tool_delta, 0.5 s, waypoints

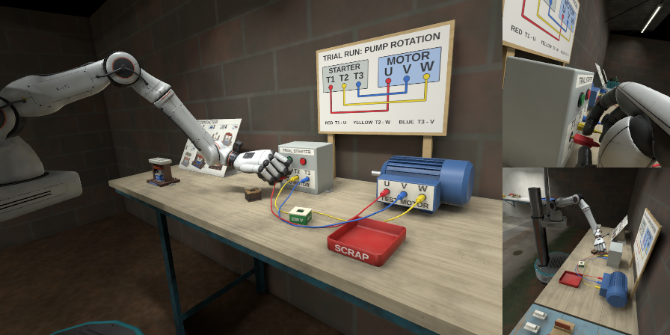R 103 286 994, 67 74 4, 60 -50 -62, 7, tips 23 46 155, 29 86 156, 9 62 96, -15 60 83, -32 58 76. Base. Camera 1111, -2 22 97, 100 8 0

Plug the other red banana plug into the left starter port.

R497500500500500499499t501502500i496499500m500500508r501498509l502498508 B500500500
